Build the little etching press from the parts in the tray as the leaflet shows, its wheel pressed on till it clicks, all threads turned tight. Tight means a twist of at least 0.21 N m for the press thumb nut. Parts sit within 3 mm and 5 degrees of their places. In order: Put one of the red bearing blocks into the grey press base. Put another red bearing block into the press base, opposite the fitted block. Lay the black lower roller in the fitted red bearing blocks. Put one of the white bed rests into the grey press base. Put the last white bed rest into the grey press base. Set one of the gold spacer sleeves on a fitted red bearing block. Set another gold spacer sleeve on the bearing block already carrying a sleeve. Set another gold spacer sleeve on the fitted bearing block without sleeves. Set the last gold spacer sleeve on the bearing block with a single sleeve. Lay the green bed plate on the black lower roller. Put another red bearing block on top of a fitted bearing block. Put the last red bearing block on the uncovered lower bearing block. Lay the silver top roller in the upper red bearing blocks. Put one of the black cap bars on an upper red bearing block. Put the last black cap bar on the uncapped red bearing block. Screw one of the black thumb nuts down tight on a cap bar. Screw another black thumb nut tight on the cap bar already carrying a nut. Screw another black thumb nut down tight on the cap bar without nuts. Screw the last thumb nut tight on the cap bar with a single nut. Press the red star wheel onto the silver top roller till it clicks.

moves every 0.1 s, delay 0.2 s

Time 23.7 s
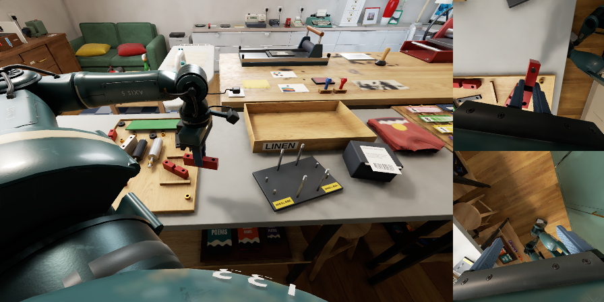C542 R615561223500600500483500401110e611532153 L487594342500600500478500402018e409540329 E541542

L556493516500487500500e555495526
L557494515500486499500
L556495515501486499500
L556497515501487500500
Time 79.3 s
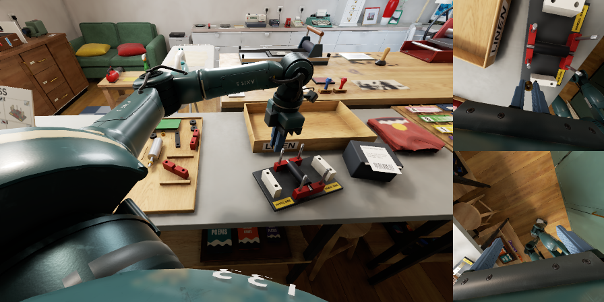C542 R615561223500600500483500401110e611532153 L540591353499600500523500403015e463547348 E541542

L540501515501496500500
L528501511
L514501507500499499500
hold
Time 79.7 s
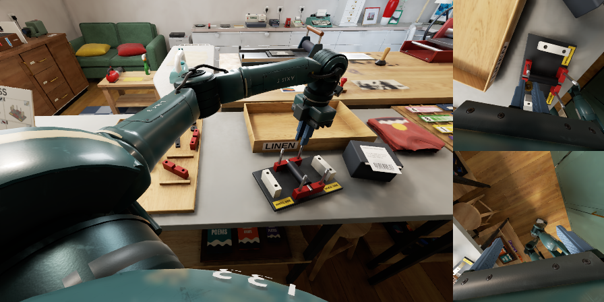C542 R615561223500600500483500401110e611532153 L560591360499600500529500404015e485546344 E541542

hold
hold
hold
L500504501501500500500
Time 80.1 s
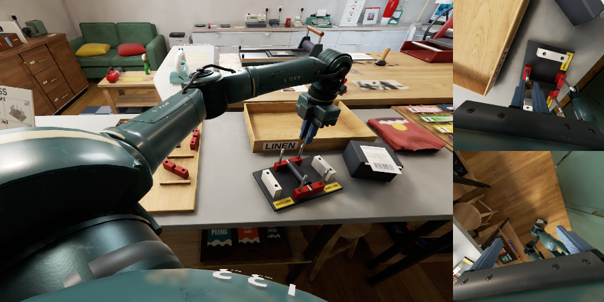C542 R615561223500600500483500401110e611532153 L562591361500600500530500404015e489545342 E541542

L499508502
L499510501501500500500
L499510500
L500509500
L500509500
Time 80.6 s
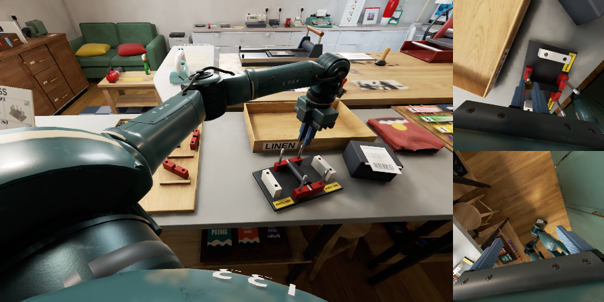C542 R615561223500600500483500401110e611532153 L562594361500600501530501404015e489546342 E541542

L500510500
L500510500
L500506500
hold
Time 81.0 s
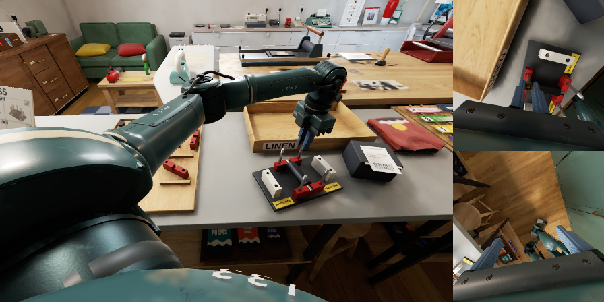C542 R615561223500600500483500401110e611532153 L562598361500600501530501404015e489548342 E541542

hold
hold
L500510501
L500520501
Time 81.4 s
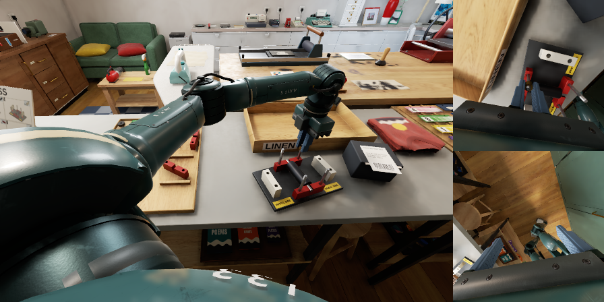C542 R615561223500600500483500401110e611532153 L562599361500600501530501404015e489549342 E541542

L500524500
L500521500
L500516500
L500510500
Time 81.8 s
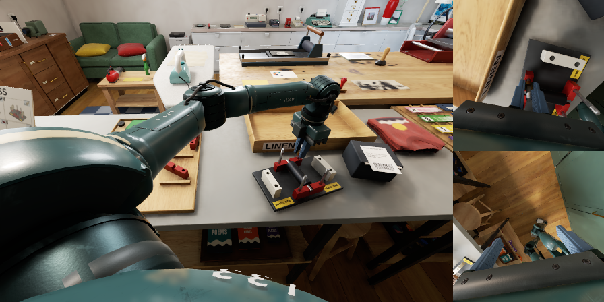C542 R615561223500600500483500401110e611532153 L562607362500600501530501404015e489552342 E541542

L500504500
hold
hold
L500501500500500500510
L500501500500500500507
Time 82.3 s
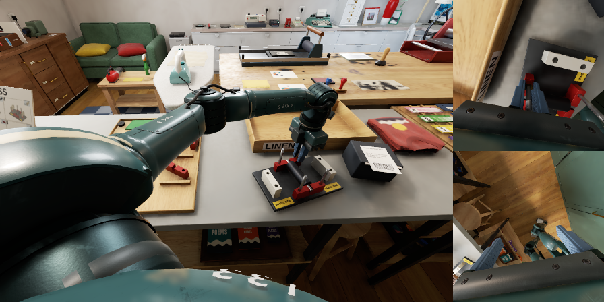C542 R615561223500600500483500401110e611532153 L562611362500600501529501404015e489554341 E541542

hold
hold
L500491500
L500476500
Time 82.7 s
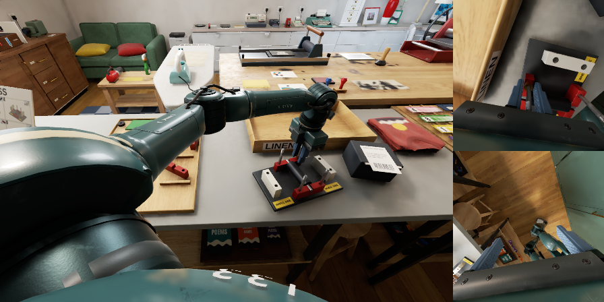C542 R615561223500600500483500401110e611532153 L562611362500600501529501404022e489554341 E541542

L500460500
L501450499
L492452502499498500500
L475462509499495500500
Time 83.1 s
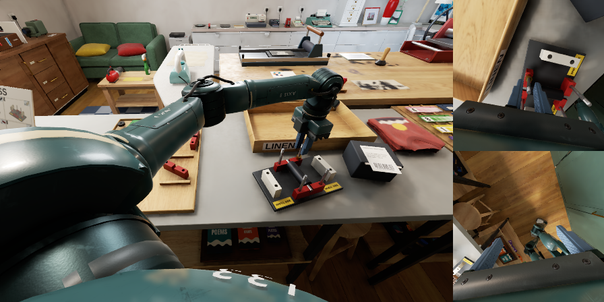C542 R615561223500600500483500401110e611532153 L562599361500600501529501404022e488550342 E541542

L458477515499493500500
L448491518500491501500
L444500519500490501500
L443505520499490500500
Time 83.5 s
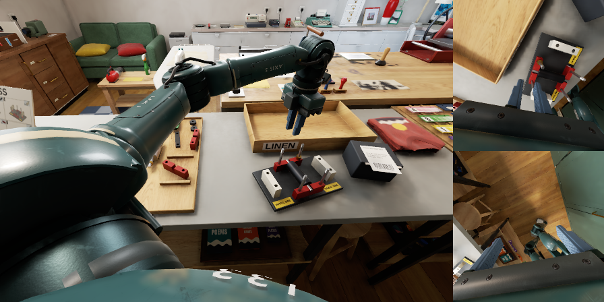C542 R615561223500600500483500401110e611532153 L549585366500600501537500407022e480543346 E541542

L442507520499490500500
L442510520500490501500
L444511520500491501500
L444512520500491500500
